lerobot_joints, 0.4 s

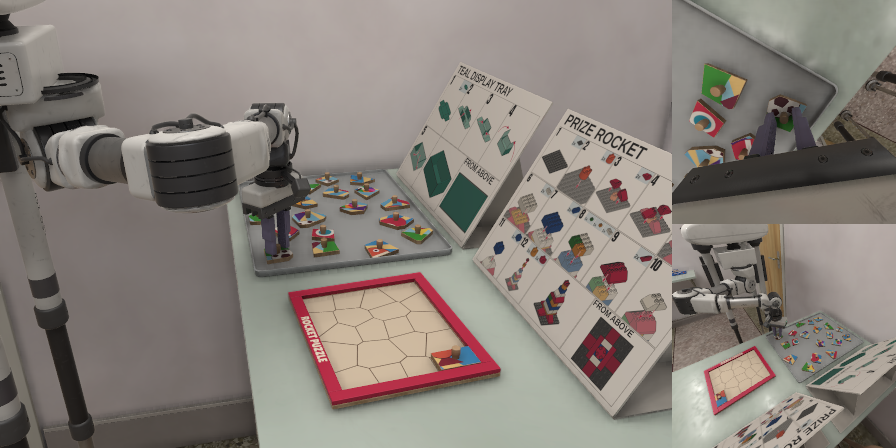R joints 62 99 -92 139 95 -82 126, 556 44 30, 0 0 -100, -76 -65 0, 24. Torso joints 544. Base. Camera 472 -994 526, 17 90 -41, 98 -19 -2
{"j1.pos": 61.7, "j2.pos": 98.6, "j3.pos": -91.5, "j4.pos": 138.9, "j5.pos": 94.6, "j6.pos": -82.3, "j7.pos": 126.0, "grip.pos": 21, "t1.pos": 544.0, "forward.pos": 0.0, "left.pos": 0.0, "turn_left.pos": 0.0}

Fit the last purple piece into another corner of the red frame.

{"j1.pos": 61.8, "j2.pos": 98.5, "j3.pos": -91.8, "j4.pos": 138.9, "j5.pos": 94.2, "j6.pos": -82.2, "j7.pos": 125.9, "grip.pos": 0, "t1.pos": 544.0, "forward.pos": 0.0, "left.pos": -0.1, "turn_left.pos": 0.0}
